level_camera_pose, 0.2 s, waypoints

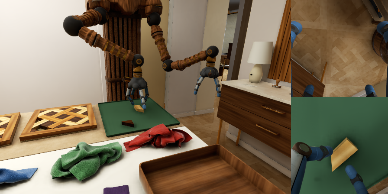R -50 402 1072, -1 100 0, 95 1 33, 46, tips 0 -33 179, 146 0 157, 0 33 179, -146 0 158. L 465 349 1193, 0 100 0, -90 0 -43, 195, tips 0 110 179, 110 0 179, 0 -110 179, -110 0 179. Base. Camera 466, 0 32 95, 100 -1 0
R487600518499600500595501533046t500500500i500500500m500500500r500500500 L616587548500600500410500457195t500500500i500500500m500500500r500500500 B500500500

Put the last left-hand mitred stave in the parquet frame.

R489602519500600500594500535046t500501499r500500501 B501501500
